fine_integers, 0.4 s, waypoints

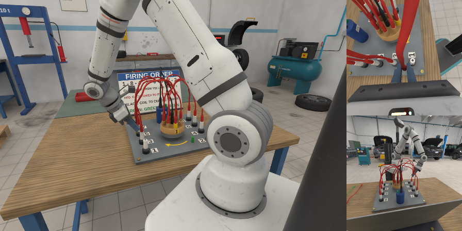R 492 -81 132, -22 -50 -84, -87 49 -6, 13. Base. Camera -31 344 475, 56 -72 -40, -79 -61 0
49192,-8076,13214,13136,-22931,4639,1256,0,0,0

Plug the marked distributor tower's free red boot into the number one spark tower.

45643,-9023,12645,13922,-20787,5296,0,-13,-1,-6
